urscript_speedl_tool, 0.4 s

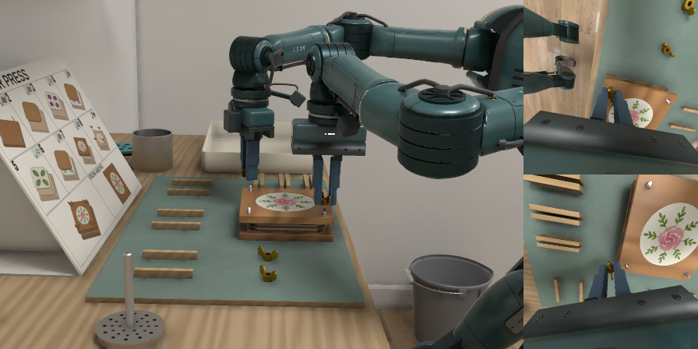R -15 316 1127, 0 100 0, 38 0 -93, 13. L 107 312 979, 0 100 1, -100 0 -1, 12. Base. Camera 392, 1 27 96, 100 -2 0

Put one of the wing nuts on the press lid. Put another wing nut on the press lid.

speedl(in_tool([-0.019, 0.060, -0.007, -0.02, 0.00, -0.68]), a=5) # right
rq_move(255) # right
speedl(in_tool([0.000, 0.000, 0.000, 0.00, 0.00, 0.00]), a=5) # left
rq_move(255) # left
set_base([0.000, 0.000, 0.000])
